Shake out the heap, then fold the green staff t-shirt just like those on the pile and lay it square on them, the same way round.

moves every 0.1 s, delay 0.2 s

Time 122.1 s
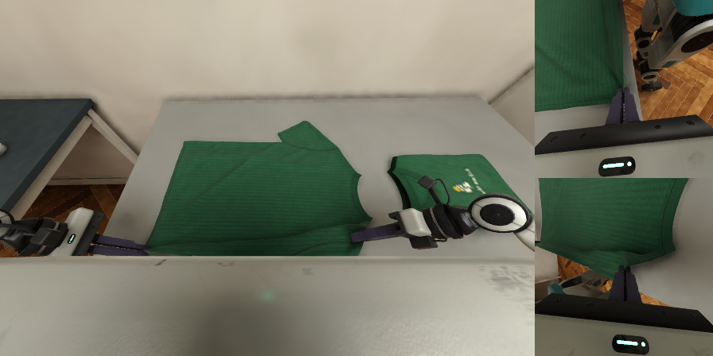C558 R559630277444583503583556502003e633550213 L416631269550586501501500400004e362535207 E500558

hold
L500500500499499500500
hold
L500500500500500500500
hold
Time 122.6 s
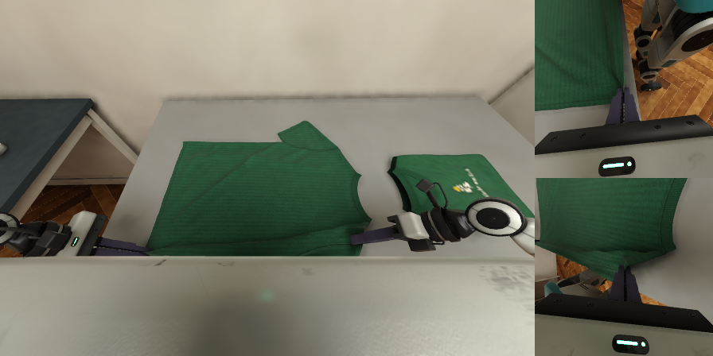C558 R559630277444583503583556503003e633550213 L416632269550586501502500400004e362535207 E500558

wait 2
Re497507496
Re492520489
Re488529485
Re485532485
Re482532486
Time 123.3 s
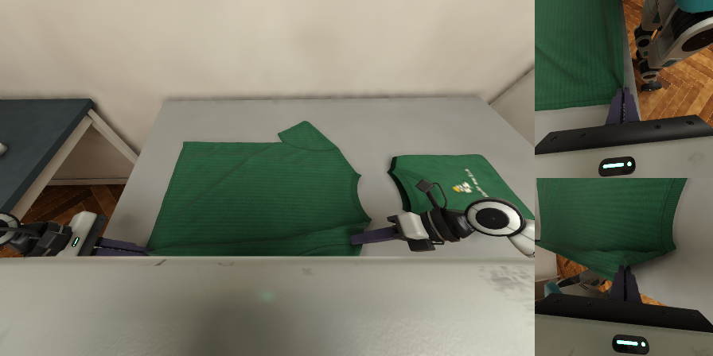C558 R559630277444583503583556502003e629558209 L416632269550586501502500400004e362535207 E500558

Re480532488
Re479531490
Re478531492
R500496500e484521495 L500496501
R499489499e494507498 L500491503
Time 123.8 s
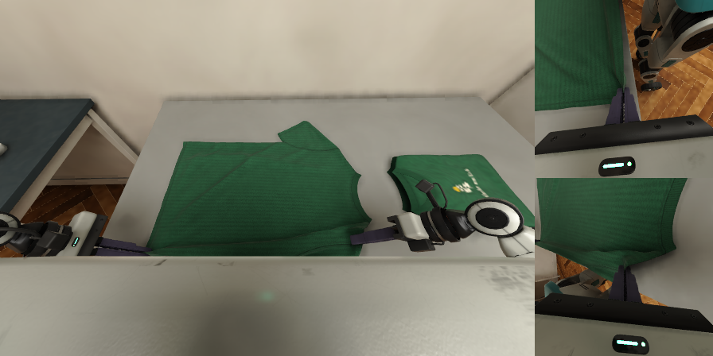C558 R559630277444583503583556502003e618576202 L416632269550586501502500400004e362535207 E500558

R499485498 L500488504
R499484498501500500500 L500487505
R499483498 L500486505
R499483498 L500487505
R500483501499499501500 L500488505499500500500
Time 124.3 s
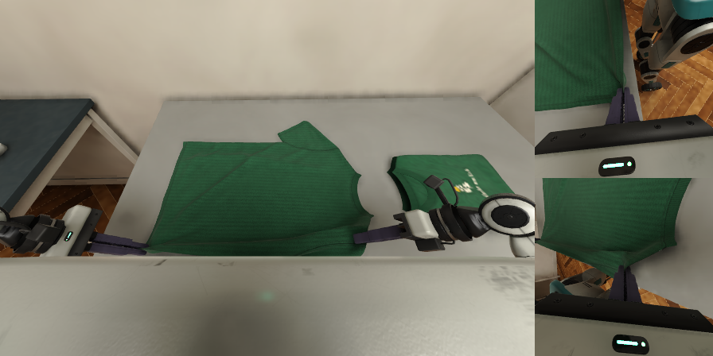C558 R559623276445583504583555503003e617576202 L416626271550587501502500400004e362535206 E500558

R500483504497499501500 L500489507498500500500
R500484506496500500500 L501490508496500500500
R499484505496500500500 L501491508496500500500
R499483505497500500500 L500491507496500500500
R500483506497500500500 L500491507496500500500
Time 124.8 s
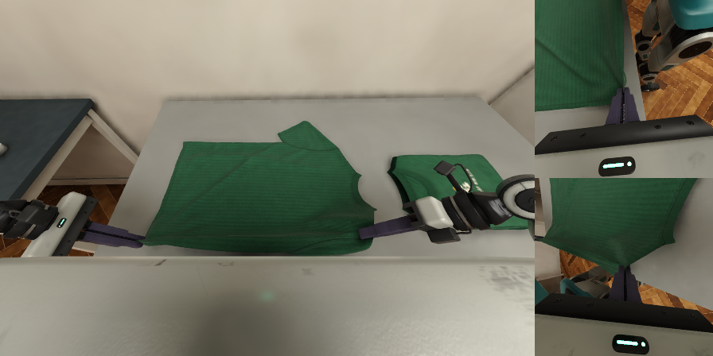C558 R558614278444583500583556500003e622573209 L416620275550587497502495400004e362534210 E500558

R500483507496500500500 L500492508496500500500
R499484508496500500500 L500495508496500500500
R499485509496500500500 L500496508496500499500
R499485509497500501500 L500496507497500500500
R499485510497500501500 L500496507497500500500
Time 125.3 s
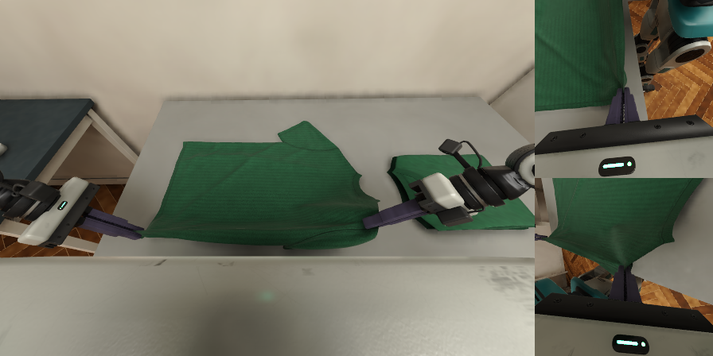C558 R558605282445583494583555496003e627568220 L416616279550586490501488401004e360534218 E500558

R499485509496500500500 L500496507496500500500
R500493511496500500500 L500499508495500500500
R500506514495500500500 L500502509495500500500
R499513515494500500500 L500504509494500500500
R500515515494500500500 L500504509494500500500
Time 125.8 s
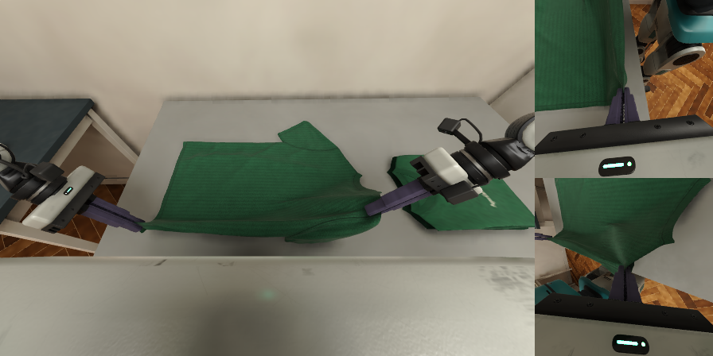C558 R558601288444582487583555492003e629563232 L416615283550585483501480402004e360534227 E500558

R500515515495500500500 L499504509494500500500
R500515515495500499500 L500504509494500500500
R501514515495500499500 L500505509494500501500
R501513515495500499500 L500506509494501502500
R500513514494500499500 L499506509495501502500
